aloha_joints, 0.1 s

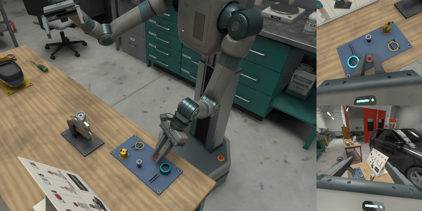R joints 51 27 -4 96 -81 85 -25, 670 -161 464, 22 96 -19, 96 -25 -15, 128. L joints 6 -7 19 126 6 -101 155, 542 291 30, 53 -7 -85, -13 -99 0, 26. Torso joints 787. Base. Camera 921 822 889, -44 -61 -66, -82 58 1
[0.109, -0.126, 0.326, 2.204, 0.099, -1.763, 2.706, 0.21, 0.882, 0.467, -0.075, 1.670, -1.406, 1.490, -0.429, 1.00, 0.787, 0.000, 0.000, 0.000]

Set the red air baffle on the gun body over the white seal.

[0.162, -0.116, 0.309, 2.237, 0.097, -1.854, 2.710, 0.16, 0.882, 0.466, -0.076, 1.670, -1.406, 1.490, -0.430, 1.00, 0.787, 0.000, 0.000, 0.000]
